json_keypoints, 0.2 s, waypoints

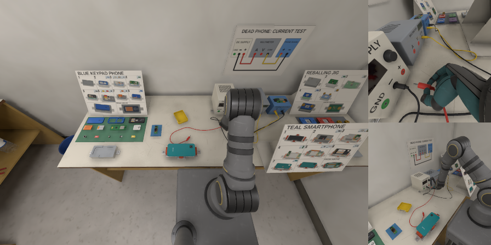R 512 -138 43, 73 15 -67, -13 -93 -35, 2, tips 14 27 91, 16 45 92, 5 37 53. Base. Camera 12 158 736, 57 0 -82, 0 -100 0
{"arm": {"points": [425.1, -156.0, 123.7, 513.8, -127.5, 47.3, 511.0, -147.8, 39.7], "thumb": [14.4, 26.7, 90.5], "index": [15.7, 44.8, 92.0], "middle": [5.1, 37.4, 52.6]}, "base": [0.0, 0.0, 0.000]}

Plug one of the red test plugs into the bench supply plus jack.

{"arm": {"points": [453.2, -195.6, 113.4, 540.5, -158.4, 39.3, 539.6, -176.8, 31.7], "thumb": [17.3, 46.2, 78.4], "index": [20.9, 24.9, 75.1]}, "base": [-0.1, 0.2, 0.000]}
